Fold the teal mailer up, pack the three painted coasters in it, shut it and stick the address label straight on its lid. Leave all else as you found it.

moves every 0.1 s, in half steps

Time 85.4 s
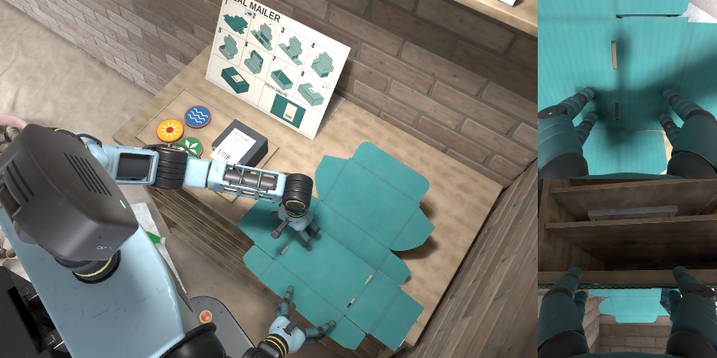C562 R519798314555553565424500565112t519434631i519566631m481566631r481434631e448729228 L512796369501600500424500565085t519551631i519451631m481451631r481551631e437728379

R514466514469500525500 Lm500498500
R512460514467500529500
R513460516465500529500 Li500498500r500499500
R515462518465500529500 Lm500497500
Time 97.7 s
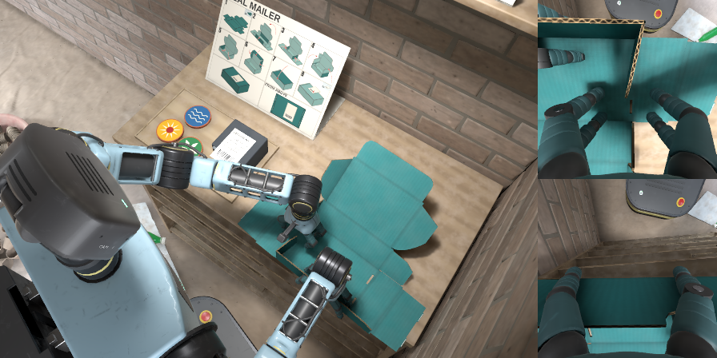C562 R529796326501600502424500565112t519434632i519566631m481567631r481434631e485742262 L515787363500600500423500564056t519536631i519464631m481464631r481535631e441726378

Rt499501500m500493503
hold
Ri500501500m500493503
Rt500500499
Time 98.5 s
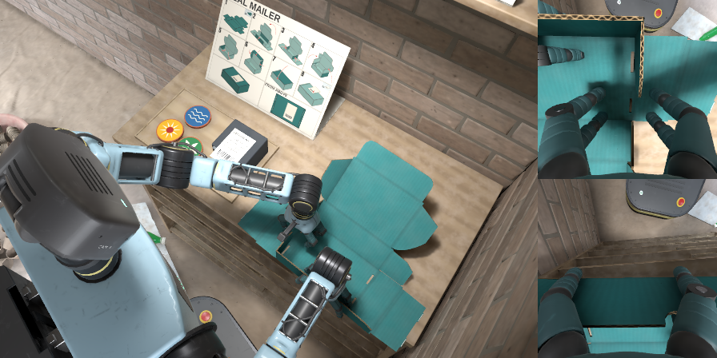C562 R529796326501600502424500565112t518434631i519567630m481566631r481434631e485742262 L516787364500600499423500564053t519534631i519465631m481466631r481533631e441726378

L525486539492500506500t500495500i500505500m500505500r500496500
Rt500500501i500500501 L528482547492502506500t500496499i500505499m500505499r500495499
Rt500500501 L528482551492502508500t500492499i500510498m500510498r500490498
Ri500499500 L530482551492502508500t500497500i500505500m500504500r500496500
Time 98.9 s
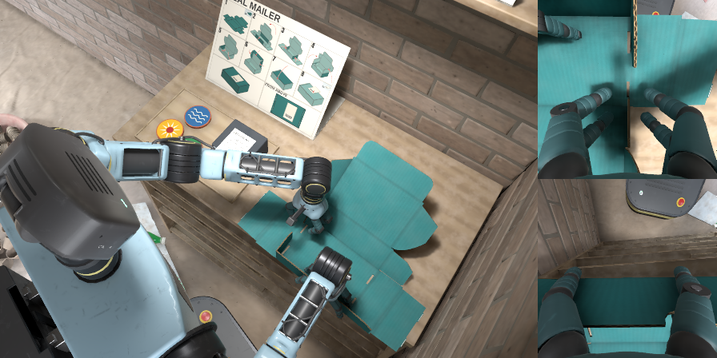C562 R529796326501600502424500565112t519434631i519567631m481566631r481434631e485742262 L520784372495600494424500565036t519527630i519475630m481475630r481524630e446721379

Ri500498500 L528484547492502506500t500494499i500510498m500509499r500492499
L523486537492500504500t500499500i500502500m500501501r500499501
L515490528t500494499i500508499m500508499r500492499
Rm500492503 L508494514498500502500t500501501i500496501m500497501r500504501
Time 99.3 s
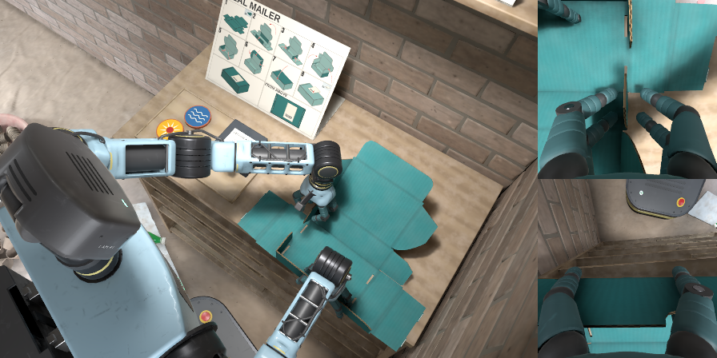C562 R529796326501600502424500565112t519434631i519565631m481566631r481434631e485742262 L524782377492599490424501565026t519522630i519481630m481480630r481519630e453715378

Lt500501501m500496501
Lt500501501i500497501m500497501r500503501
Lt500498500i500504500m500504500r500496500
Rt499500500i500501500 Lt500493498i500511497m500511497r500489497
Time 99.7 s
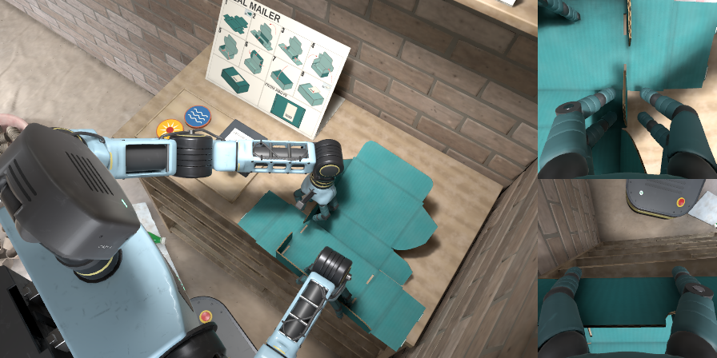C562 R529796326501600502424500565112t519434631i519565631m481566631r481434631e485742262 L524782378492599491424500565027t519523631i519479630m481479631r481521630e454714378

Ri500501499 Lt500497499i500504499m500504499r500496499
Ri500501499 Lt500500501i500499501m500499501r500501501
Ri500501499 Lt500500501i500499501m500500501r500501501
Lt500496499i500506499m500507498r500494499
Lt500498500i500503500m500503500r500497500
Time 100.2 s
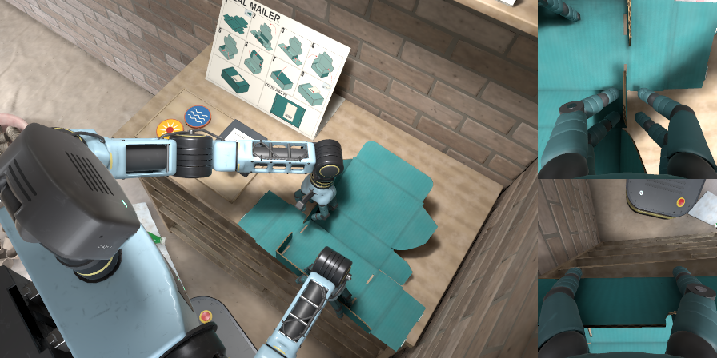C562 R529796326501600502424500565112t518434631i519566631m481566631r481434631e485742262 L524782378492599491424500565020t519519631i519483630m481484630r481517630e454714378

Rt501500500i500501500 Li500499501m500499501r500501501
Lt500500501i500499501m500499501r500501501
Rt501500499 Lt500495498i500506498m500507498r500494498
Lt500498499i500503499m500503499r500497499
Lt500494498i500510497m500509497r500490497
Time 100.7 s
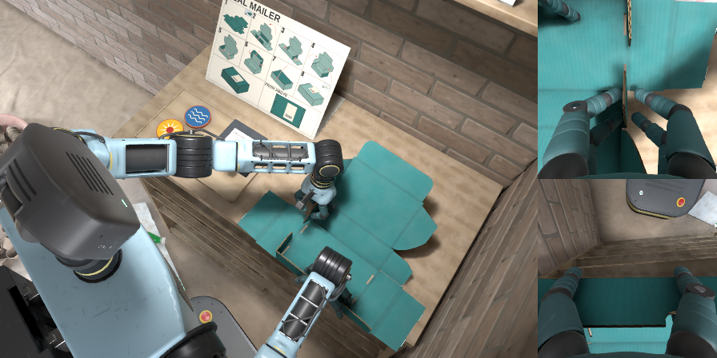C562 R529796326501600502424500565112t519434631i519567631m481566631r481434631e485742262 L524782378492599491424500565012t519515630i519488629m481488629r481513629e454714378

Rm500491503 Lt500502501i500498501m500498501r500502501
Lt500498500i500504499m500504499r500496499
Lt500500501i500496502m500496502r500504502
Rt500499501i500499501 Lt500498499i500503499m500503499r500497499
Lt500494498i500510496m500510496r500490496
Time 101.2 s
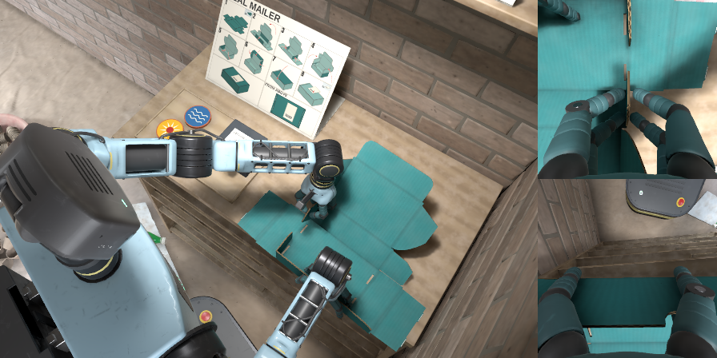C562 R529796326501600502424500565112t519434630i519567631m481566631r481434631e485742262 L524782378492599491424500565009t519514630i519489630m481489630r481511630e454714378

Rr500510503 Lt500500501i500501500m500501500r500499500
Lt500498500i500504499m500504499r500496499
Rt499501500 Lt500495498i500508497m500509496r500490496
Lt500491496i500512494m500513493r500486493
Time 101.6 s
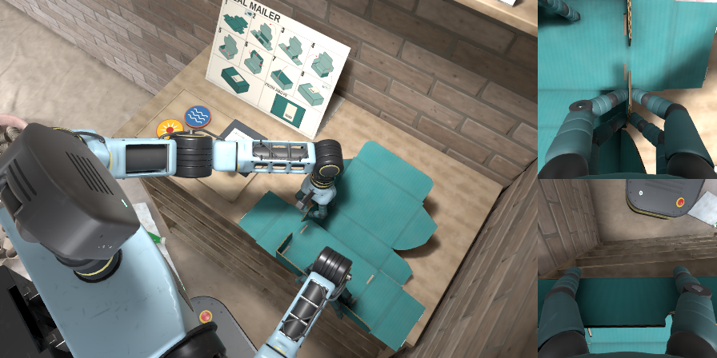C562 R529796326501600502424500565112t519434631i519566631m481566631r481434631e485742262 L524782378492599491424500565000t519510629i519495628m481493629r481508629e454714378

hold
Lt500492497i500511494m500514493r500485493
Li500511495m500513494
Ri500499500m500492503
hold
Rt501500500 Lt500493497m500514493
hold
Ri500500499 L494500496506500494500
Rr500511504 L488502486518500485500
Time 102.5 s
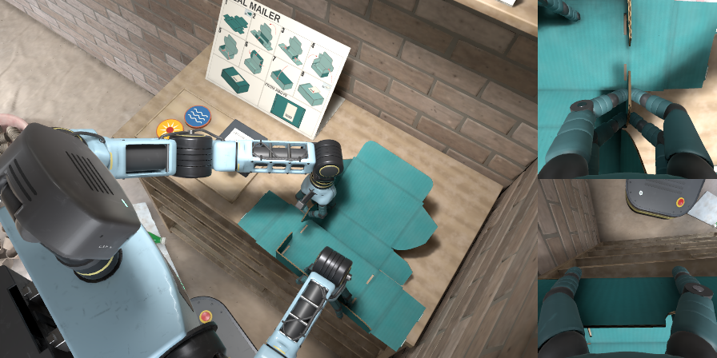C562 R529796326501600502424499565112t519434631i519565631m481566631r481434631e485742262 L524782378493599491424500565000t519509629i519495628m481494629r481508629e453714378

Ri500501499 L481504479525500479500
L477506475529500475500
L477508475531500473500
L479510477531500473500
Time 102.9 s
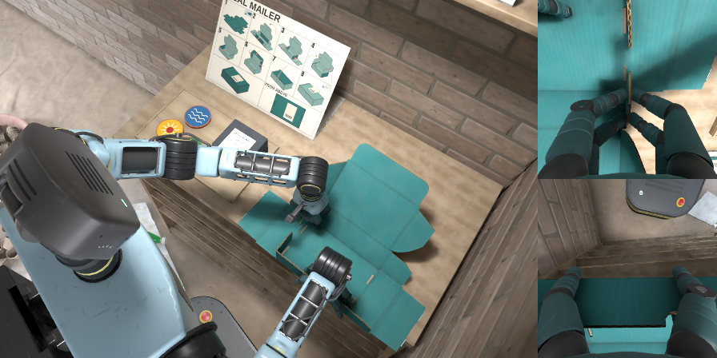C562 R529796326501600502424500565112t519434631i519565631m481566631r481434631e485742262 L521782375507599508424500565000t519509629i519495628m481494629r481507629e442722381

Ri500502500 L481512477531500473500e452526512
L481514479531500475500
L481516479531500475500
L481518479531500475500
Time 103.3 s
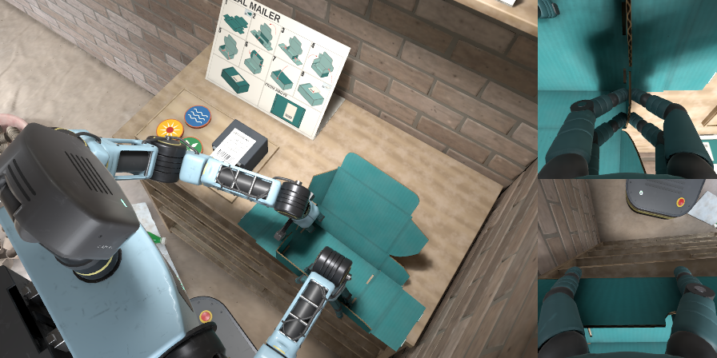C562 R529796326501600502424500565112t519434631i519567631m481566631r481434631e485742262 L519784372522594526424500565000t519509629i519495628m481494629r481507629e435727383

L483518481531500473500
Ri500499501 L483520481531500473500
L488518486523500479500
Ri500498501 L492512490
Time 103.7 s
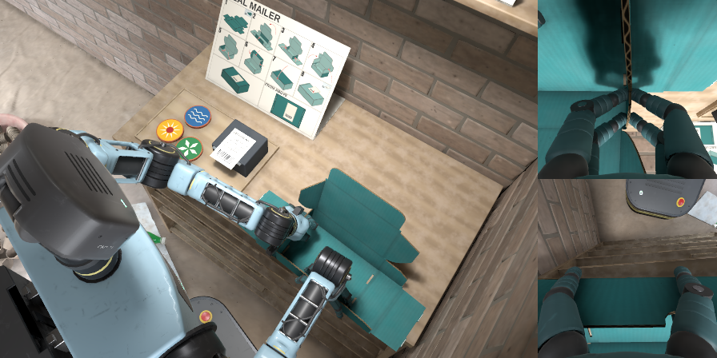C562 R529796326501600502424500565112t519434631i519567631m481566631r481434631e485742262 L516786369536584541424500565000t519509629i519495628m481494629r481507629e430730382

Rm500491503 L496508496506500496500
hold
Ri500499500
Rr500511504
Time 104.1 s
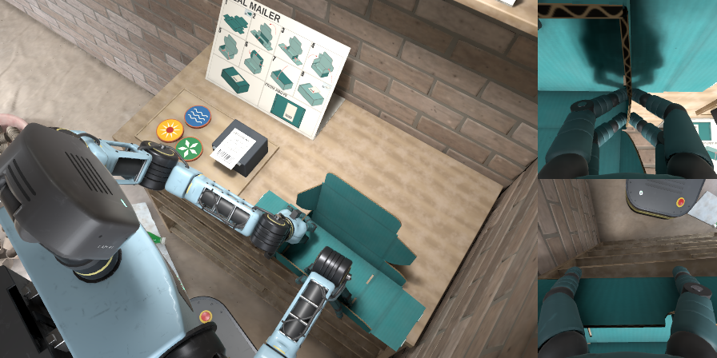C562 R529796326501600502424500565112t519434631i519565632m481566631r481434631e485742262 L516786368538581544424500565000t519509629i519495628m481494629r481507629e429730381

hold
Lt500494498i500512494
Ri500500499
hold
Ri500501499
hold
hold
Ri500502500
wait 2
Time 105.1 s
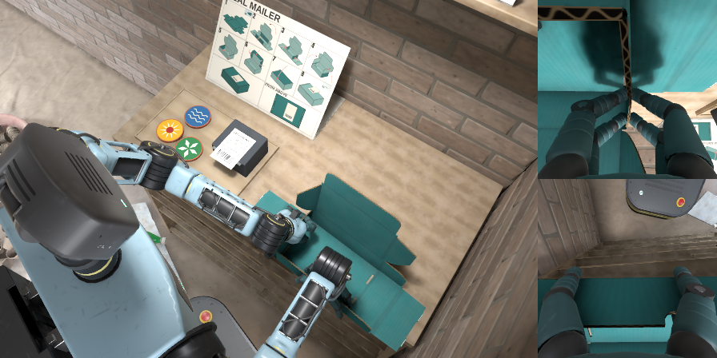C562 R529796326501600502424500565112t519434631i519567631m481566631r481434631e485742262 L516786368538581544424500565000t518510629i519495628m481494629r481507629e429730381

L502502502496500504500
L506496508486500512500
Rm500492504 L513490516475500521500
Rr500512504 L515488520469500527500
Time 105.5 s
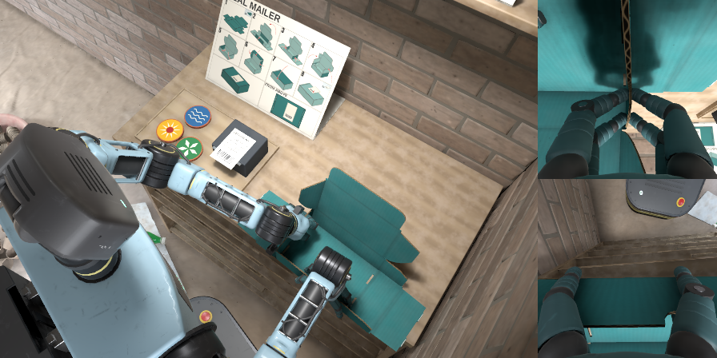C562 R529796326501600502424500565112t519434631i519567631m481566631r481434631e485742262 L517785369532587537424500565000t518510629i519495628m481494629r481507629e431730382

Ri500499501 L517488519467502529500
Rm500492503 L517490519469502527500
Ri500498501 L515492518471500525500
Ri500498500 L513494516477500521500
